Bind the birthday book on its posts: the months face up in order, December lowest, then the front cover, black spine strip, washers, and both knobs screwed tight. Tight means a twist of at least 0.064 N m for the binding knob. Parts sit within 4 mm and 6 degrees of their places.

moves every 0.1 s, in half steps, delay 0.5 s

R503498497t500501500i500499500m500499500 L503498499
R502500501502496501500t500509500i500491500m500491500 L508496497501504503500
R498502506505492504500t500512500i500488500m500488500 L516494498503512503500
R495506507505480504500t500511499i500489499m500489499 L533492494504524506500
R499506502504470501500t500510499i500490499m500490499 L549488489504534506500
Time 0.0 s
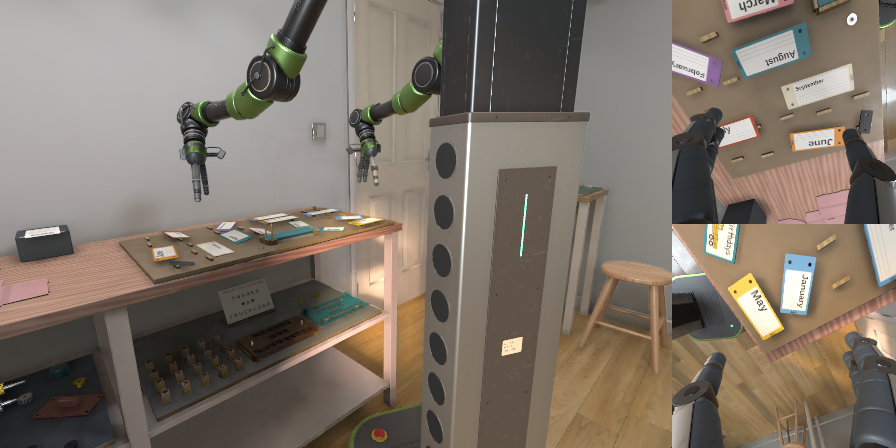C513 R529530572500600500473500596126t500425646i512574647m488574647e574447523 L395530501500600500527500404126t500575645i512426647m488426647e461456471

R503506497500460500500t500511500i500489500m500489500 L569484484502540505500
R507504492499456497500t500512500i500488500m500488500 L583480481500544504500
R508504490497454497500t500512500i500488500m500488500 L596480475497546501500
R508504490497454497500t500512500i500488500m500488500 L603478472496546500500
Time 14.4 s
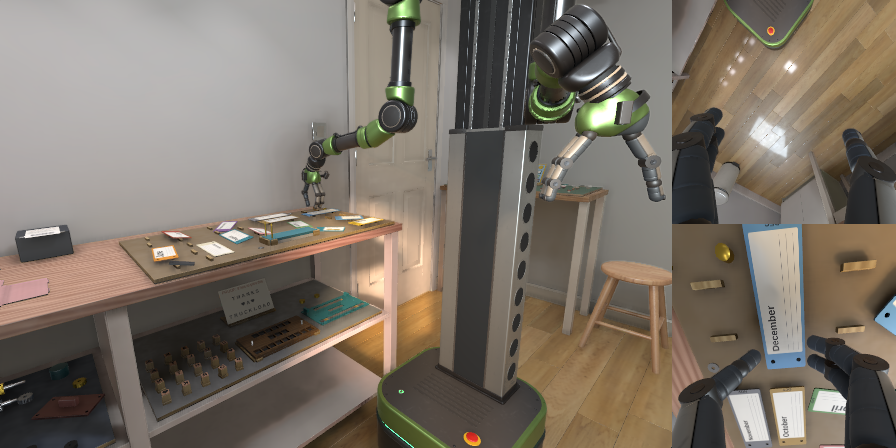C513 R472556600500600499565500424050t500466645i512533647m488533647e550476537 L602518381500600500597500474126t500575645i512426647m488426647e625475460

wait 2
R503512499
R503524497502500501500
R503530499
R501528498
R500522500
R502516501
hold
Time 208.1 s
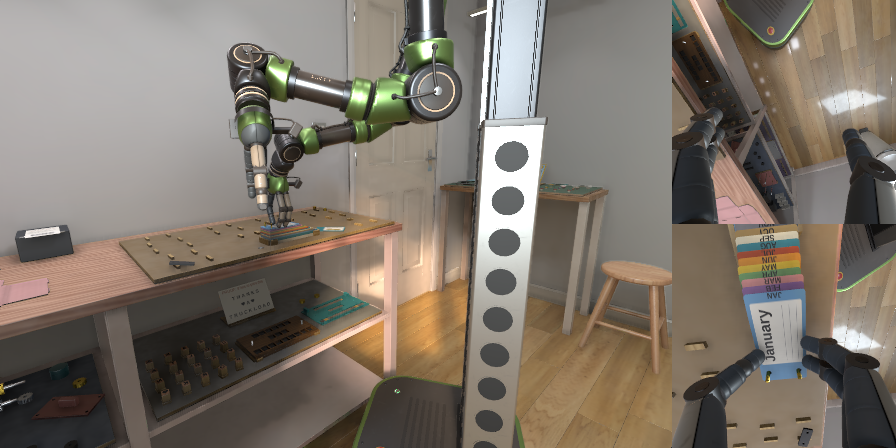C513 R451553503497600493564497423042t500469645i512528647m488529646e544471516 L462519400500600500527500404126t500575645i512426647m488426647e543475420

Rt500501500
hold
Rt500502500
hold
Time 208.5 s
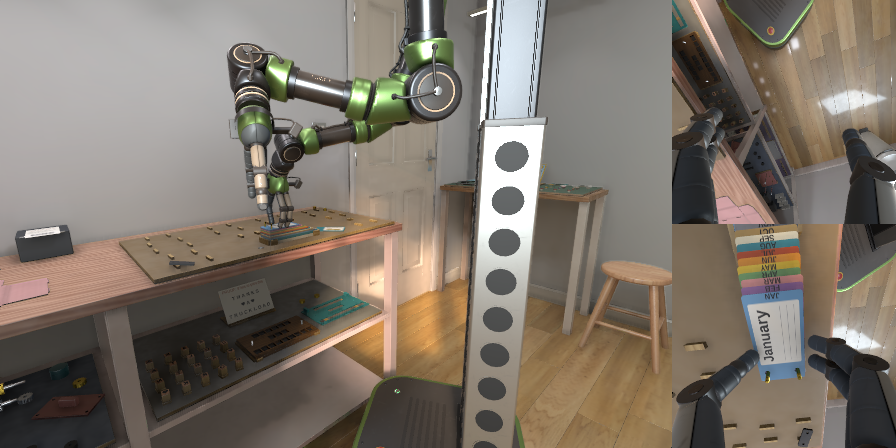C513 R451553503497600493564497423054t500463645i512534647m488534646e544471516 L462519400500600500527500404126t500575645i512426647m488426647e543475420

hold
hold
R504476501i500499499
R507456505500504500500t500504499i500497499m500498500
R527454524501516498500t500502500i500499500m500499500
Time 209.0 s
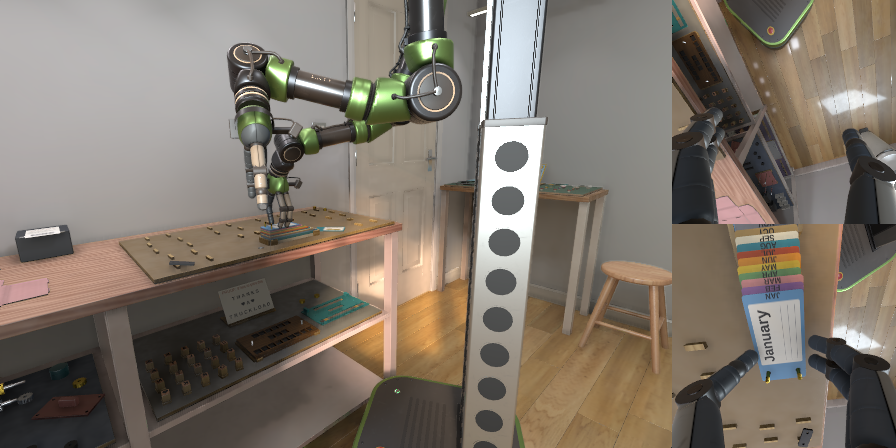C513 R451553503497600493564496423054t500463645i512535647m488534646e544471516 L462519400500600500527500404126t500575645i512426647m488426647e543475420

R550466543501528496500t500503500i500498500m500498500
R568482561502538494500t500500501i500500501m500500501
R576490569501542496500
R579496572503544497500t500499500i500501500
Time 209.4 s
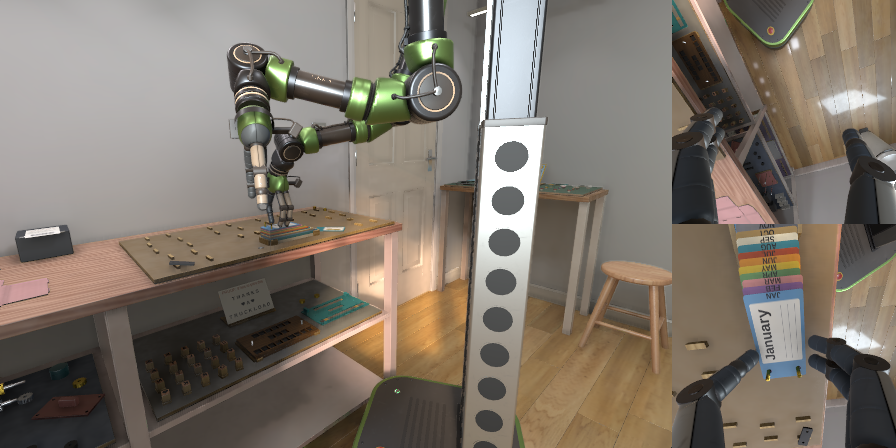C513 R451550503497600493564497423052t500465645i512533646m488534646e545472516 L462519400500600500527500404126t500575645i512426647m488426647e543475420

R581500573504542495500
R579500572504542495500
R579500572504544495500m500500499
R577504571503544497500
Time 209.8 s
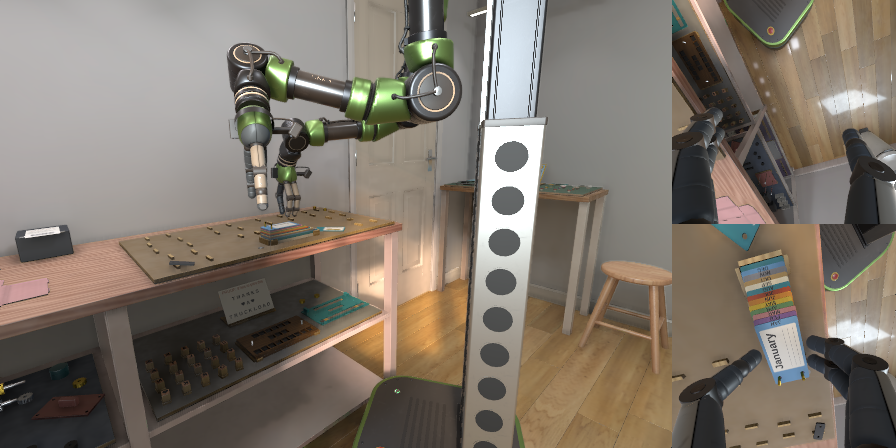C513 R459545510498600494550496414049t500466646i512533647m488533647e551473519 L462519400500600500527500404126t500575645i512426647m488426647e543475420

R575512571503544497500
R566532561503542497500
R554548547505538498500
R536556529505530498500
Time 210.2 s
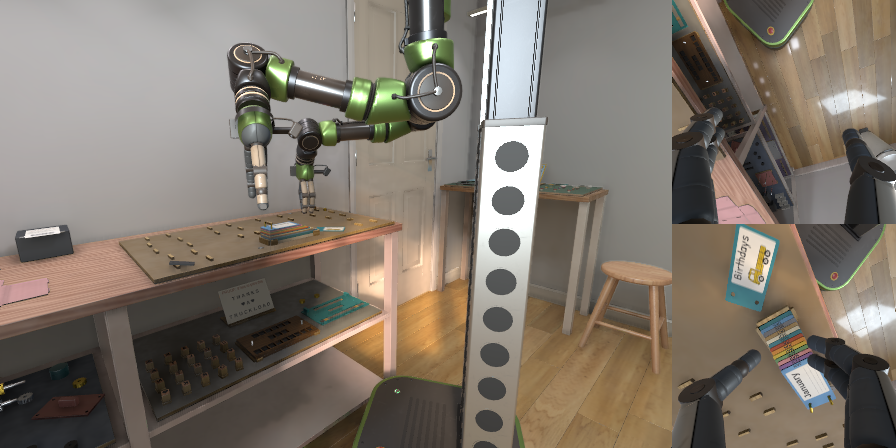C513 R473545523499600496526497404051t500466645i512533647m488533647e562475522 L462519400500600500527500404126t500575645i512426647m488426647e543475420

R518550516503522497500
R507534505503514499500
R502520501
hold
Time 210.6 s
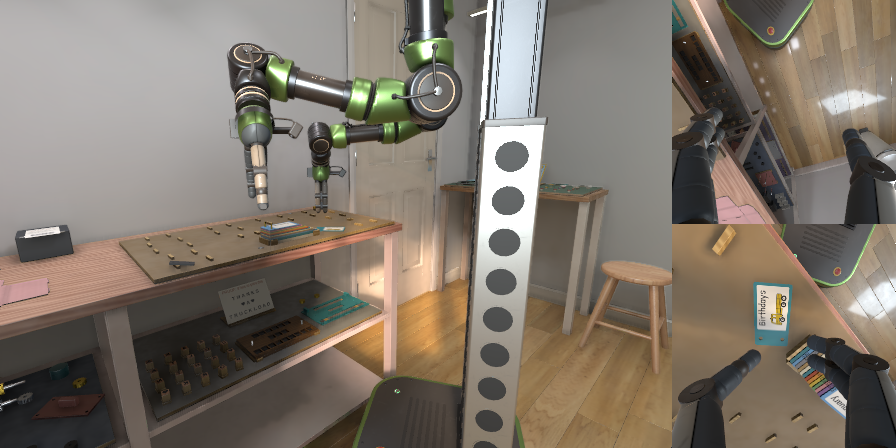C513 R486549534499600498500498400051t500466645i512533647m488533646e570476524 L462518400500600500527500404126t500575645i512426647m488426647e543475420

hold
R503500499
hold
hold
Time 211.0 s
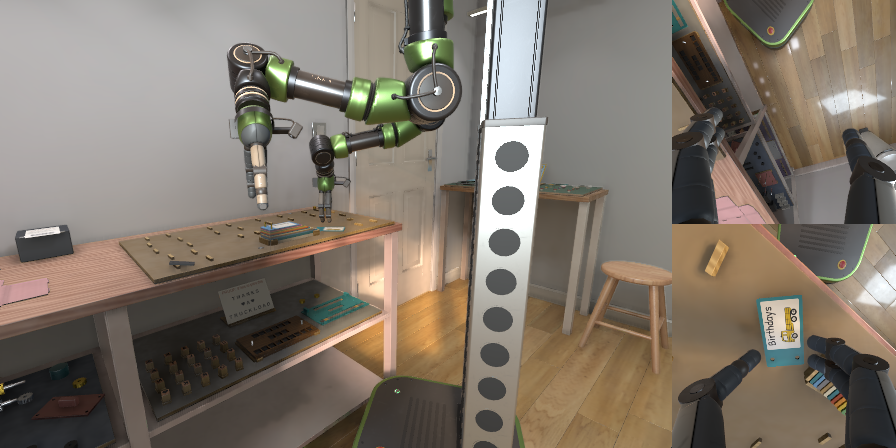C513 R489557537500600500487500401051t500466645i512533647m488533646e569476524 L462519400500600500527500404126t500575645i512426647m488426647e543475420

hold
hold
R502512501
R504526501
R504532501
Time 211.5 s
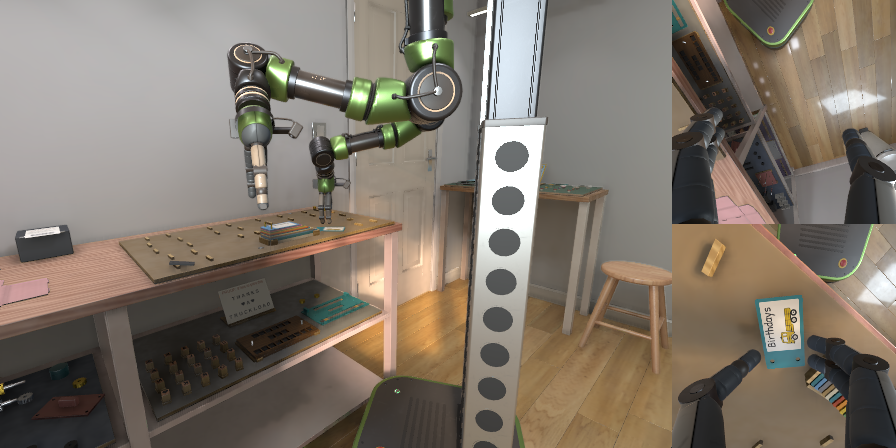C513 R489558537500600500487500401051t500466645i512533647m488533646e569476524 L462519400500600500527500404126t500575645i512426647m488426647e543475420

R504530501
R502522501
R502516501
R503508499499498502500
R503502499
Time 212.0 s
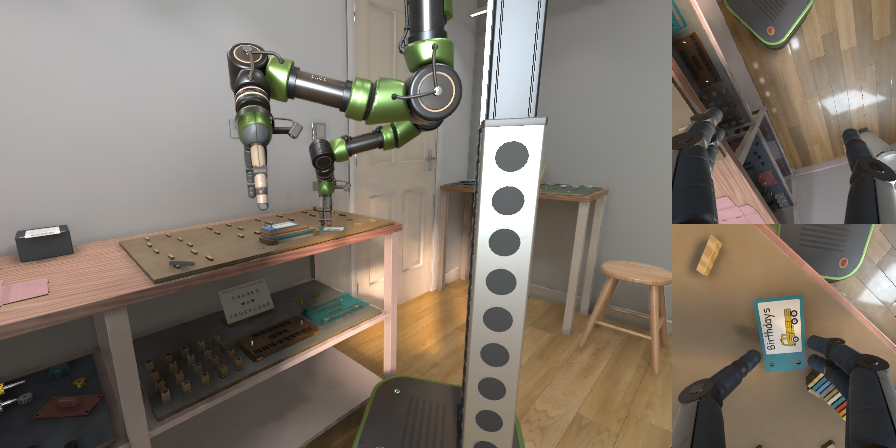C513 R489561537500600500487500401051t500466645i512533647m488533646e567475524 L462519400500600500527500404126t500575645i512426647m488426647e543475420

hold
Rt500504500i500496500m500496500
Rt500505500i500495500
R502500501t500505500i500495500m500496500
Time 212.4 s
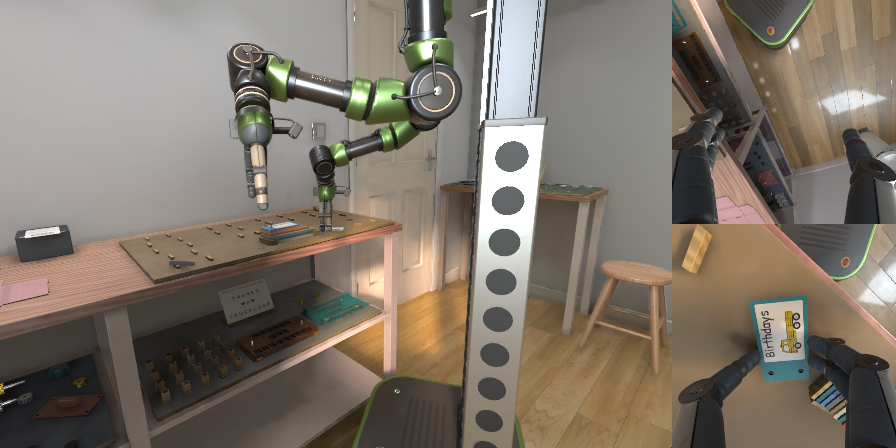C513 R489564537500600500487500401051t500466645i512533647m488533646e566475523 L462519400500600500527500404126t500575645i512426647m488426647e543475420

Rt500505500i500495500m500496500
Rt500505500i500495500m500496500
Rt500505500i500495500m500496500
Rt500501500i500495500m500501500
Rt500504499i500497499m500497499
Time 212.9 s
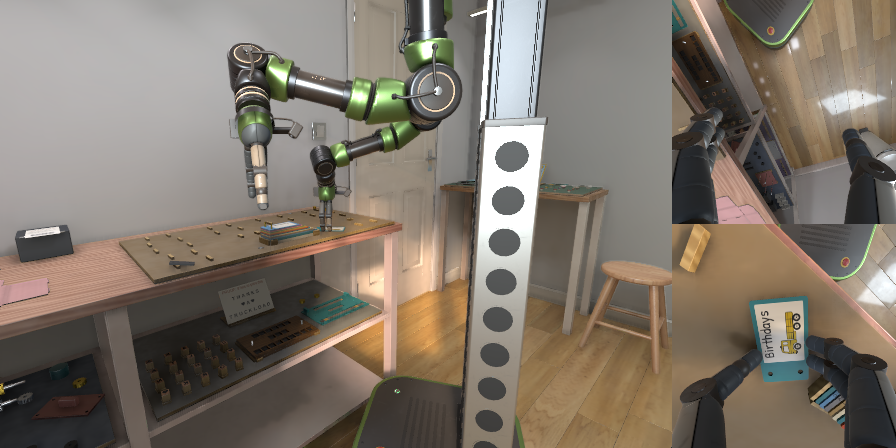C513 R489564537500600500488500401045t500469645i512530647m488530646e567475523 L462519400500600500527500404126t500575645i512426647m488426647e543475420

Rt500508498i500494499m500494499
Rt500512496i500491497m500491498
hold
R502496501i500491498
R502490501
R502482501
R503478499
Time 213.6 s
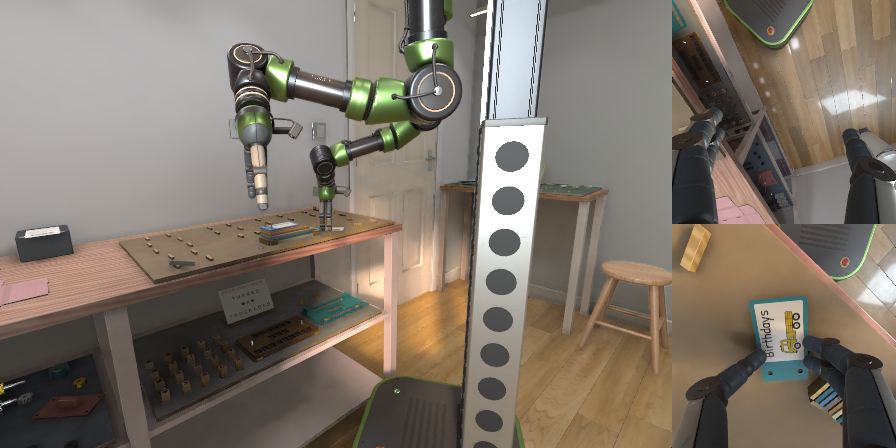C513 R489564537500600500488500401039t500472645i512529647m488528646e567475523 L462519400500600500527500404126t500575645i512426647m488426647e543475420

R503476499
R503478499
R502484501
hold
R502496501
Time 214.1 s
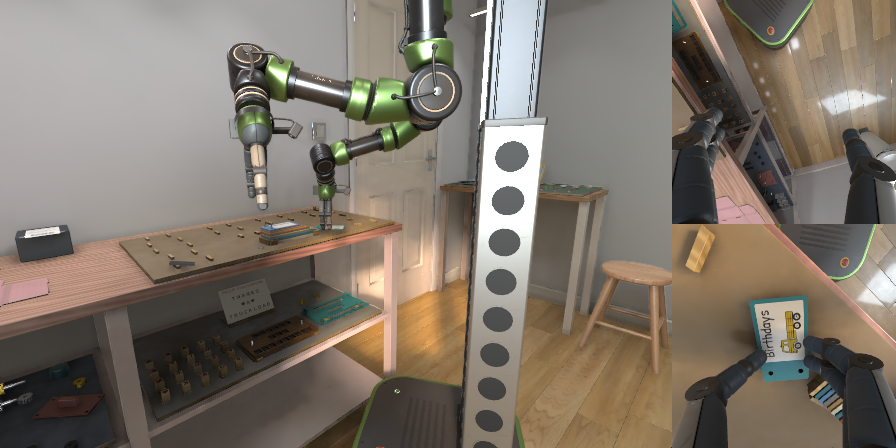C513 R489562537500600500488500401039t500472645i512529647m488529647e568476524 L462519400500600500527500404126t500575645i512426647m488426647e543475420

hold
hold
R501478498500492500500
R495454496500482500500
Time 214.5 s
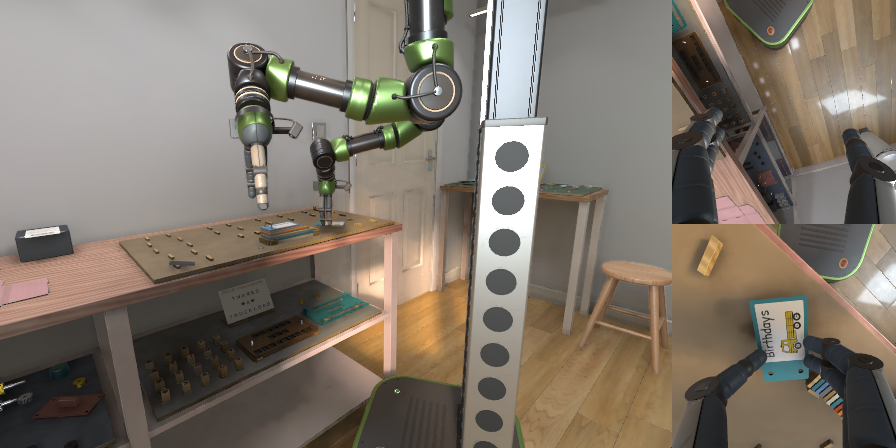C513 R489559537500600500488500401039t500472645i512529647m488529647e569476524 L462518400500600500527500404126t500575645i512426647m488426647e543475420

R483432483500470500500
R468424468500462500500
R445440448500456500500
R427462435500454500500
R418484425500454500500
